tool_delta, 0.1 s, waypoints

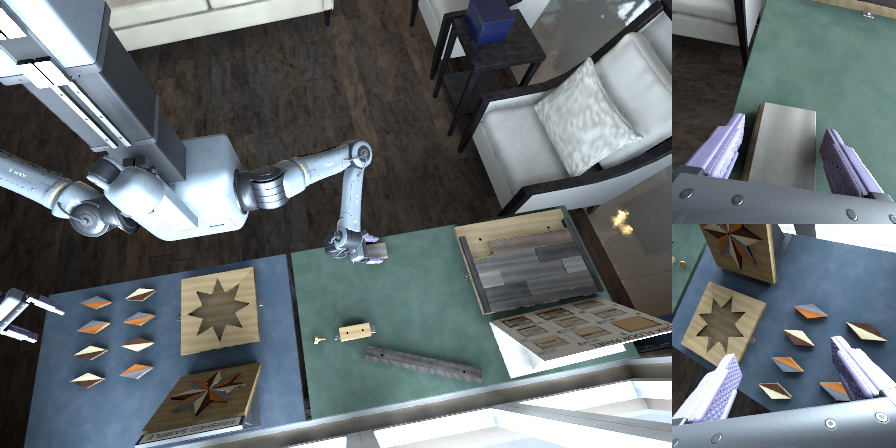R -853 989 148, 51 82 -27, -70 20 -69, 94. L 114 1311 471, 78 61 11, 14 0 -99, 79. Base. Camera 1331, -3 91 41, 100 4 0

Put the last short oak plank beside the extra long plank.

R500500500500500500500 L501500500501499500460 B500500500
